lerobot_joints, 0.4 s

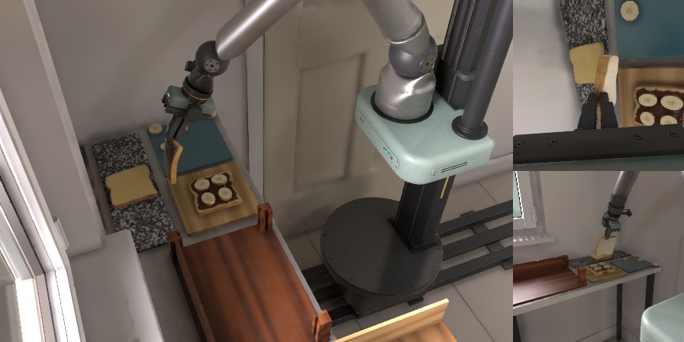R joints -8 30 -15 105 23 18 69, 654 -38 168, 50 -3 -87, -87 4 -50, 5. Torso joints 476. Base. Camera 840 1005 1118, -25 -65 -72, -93 36 -1
{"j1.pos": -7.8, "j2.pos": 29.5, "j3.pos": -14.6, "j4.pos": 104.5, "j5.pos": 23.4, "j6.pos": 18.1, "j7.pos": 69.3, "grip.pos": 5, "t1.pos": 476.3, "forward.pos": 0.0, "left.pos": 0.0, "turn_left.pos": 0.0}

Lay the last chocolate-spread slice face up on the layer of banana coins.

{"j1.pos": -25.2, "j2.pos": 25.4, "j3.pos": -23.5, "j4.pos": 115.0, "j5.pos": 22.4, "j6.pos": 8.7, "j7.pos": 80.3, "grip.pos": 7, "t1.pos": 476.3, "forward.pos": 0.0, "left.pos": 0.0, "turn_left.pos": 0.0}
